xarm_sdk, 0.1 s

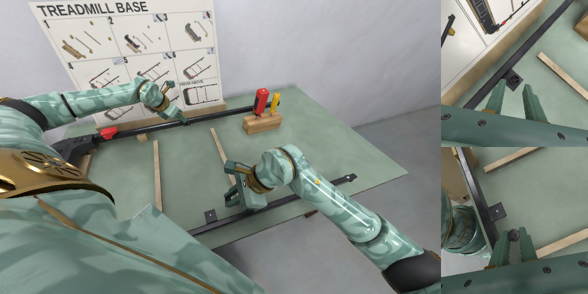R 299 106 108, -31 41 -86, 79 61 1, 18. L 507 478 117, 51 -9 -86, -18 -98 0, 30. Base. Head 32 50. Camera 147 41 551, 54 34 -77, 53 -85 0
right.set_servo_cartesian([299.2, 105.9, 107.6, 179.5, -30.7, 128.0])
right.set_gripper_position(135)
left.set_servo_cartesian([506.5, 478.1, 116.6, 179.9, -31.1, -10.1])
left.set_gripper_position(234)
base.move(0.0, 0.0, 0.0)
head.move(32.1, 50.0)

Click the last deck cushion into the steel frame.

right.set_servo_cartesian([263.6, 117.8, 105.1, 180.0, -31.2, 133.2])
right.set_gripper_position(1)
left.set_servo_cartesian([506.5, 478.2, 116.8, 179.9, -31.1, -10.1])
head.move(32.0, 50.0)
